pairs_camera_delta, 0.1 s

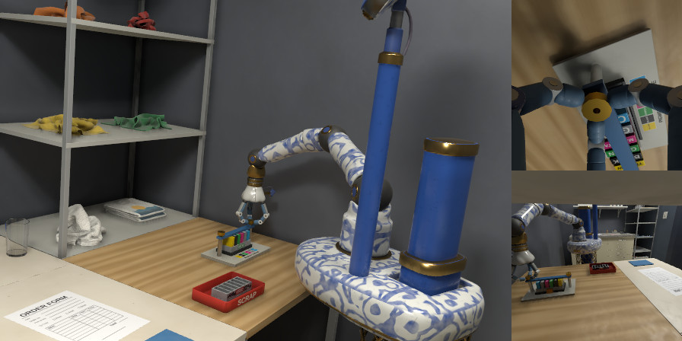R -20 201 2077, -11 98 18, 14 20 -97, 25, tips 0 -22 132, 17 10 131, -18 10 132. Base. Camera 687, 10 -98 -19

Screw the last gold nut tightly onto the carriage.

position x=+0 y=+0 z=+0 rotation rx=+0.0 ry=-2.6 rz=-0.3 grip=-1 thumb thumb_x=+0 thumb_y=-1 thumb_z=+0 index index_x=-1 index_y=+0 index_z=-1 middle middle_x=+0 middle_y=+0 middle_z=+0 | base forward=+0 left=+0 turn_left=+0.0
